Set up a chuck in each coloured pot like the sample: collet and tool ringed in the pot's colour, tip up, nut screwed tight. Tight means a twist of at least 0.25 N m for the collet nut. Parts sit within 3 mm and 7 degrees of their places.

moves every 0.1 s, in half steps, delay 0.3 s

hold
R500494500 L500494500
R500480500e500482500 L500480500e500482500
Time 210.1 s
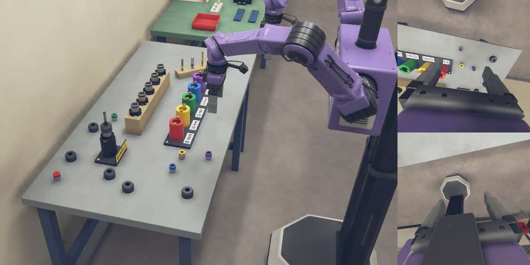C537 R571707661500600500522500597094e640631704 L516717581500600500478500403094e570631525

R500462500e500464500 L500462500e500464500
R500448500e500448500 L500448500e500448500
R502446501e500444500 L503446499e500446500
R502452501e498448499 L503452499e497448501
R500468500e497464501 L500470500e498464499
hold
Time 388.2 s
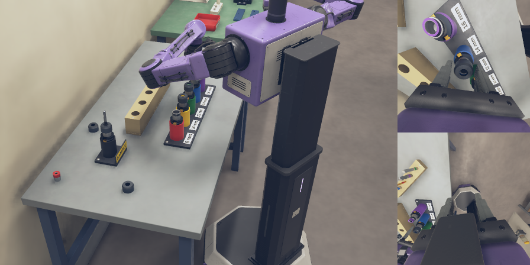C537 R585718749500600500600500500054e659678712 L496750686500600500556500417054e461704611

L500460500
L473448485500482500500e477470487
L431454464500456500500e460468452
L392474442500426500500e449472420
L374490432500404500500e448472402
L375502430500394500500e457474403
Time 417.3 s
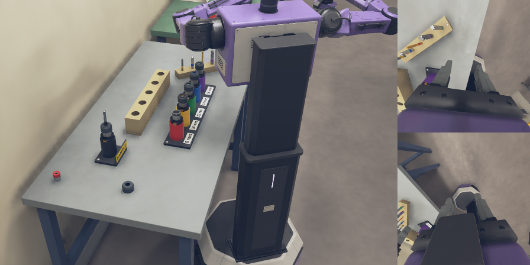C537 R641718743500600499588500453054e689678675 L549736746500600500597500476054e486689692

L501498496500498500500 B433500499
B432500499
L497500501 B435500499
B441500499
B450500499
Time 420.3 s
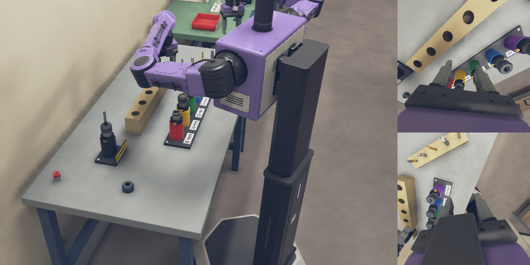C537 R536718730500600500597500526054e618677713 L466735671500600500587500549054e458690588

hold
hold
hold
hold
hold
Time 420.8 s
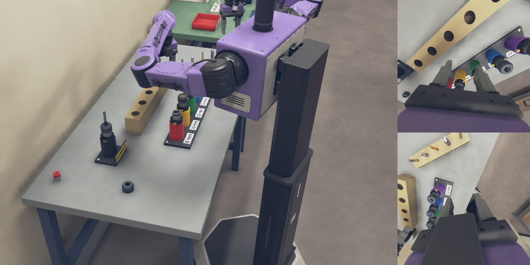C537 R536717730500600500597500526054e617678714 L466735670500600500587500549054e457690588

L484482476500488500500
L463466451500472500500
L433452419500448500500e446466418
L417452397500428500500e443466399
L406456383500410500500e446464383
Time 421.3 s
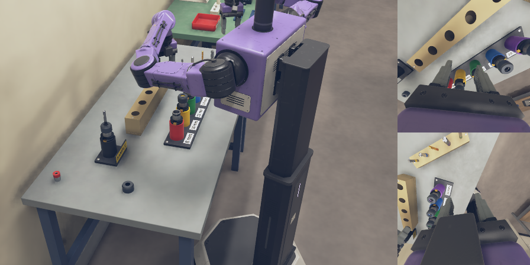C537 R536718731500600500597500526054e617678714 L465734669500600500586500552054e457689587

L405460379501398498500e454456379
L406466377499392497500e464454378
L405470379499386497500e476458382
L407476379498384499500e486460389
L408480384498382499503e495464394
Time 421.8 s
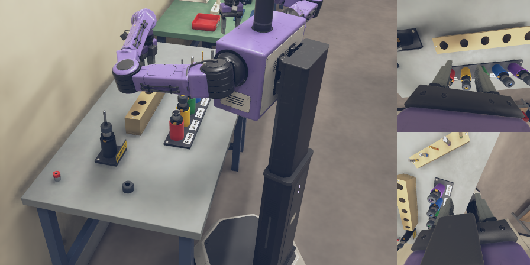C537 R536717730500600500597500526054e617678714 L447724647500600501543499590054e446682566

L411484387498384499500e501468400
L413488389498382499494e509474411
L415494390498384499500e511480416
L416496392498384499500e515484425
L417502395500384500500
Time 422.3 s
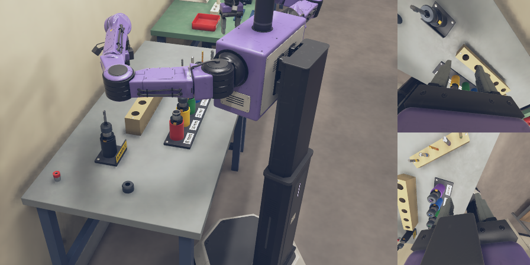C537 R536717730500600500597500526054e617678714 L428720622500600501460499592055e443674542

L417506395500384500500
L417512395500384500500
L419516396500386500497e517500451
L419526396498384499500
L419532396498384499500
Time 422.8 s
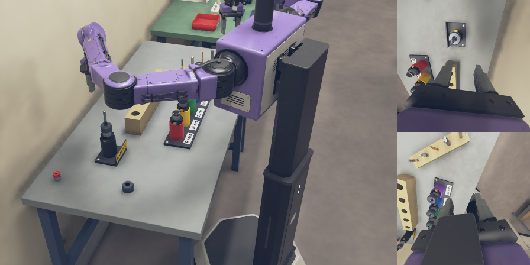C537 R536717730500600500597500526054e617677714 L410720600500600501404500529051e446670525

L419544397498384499500
L420554398499386502500e508510480
L422572401499386502500e504518489
L427588404499386502500e501526498
L434608415499388502500e492532512
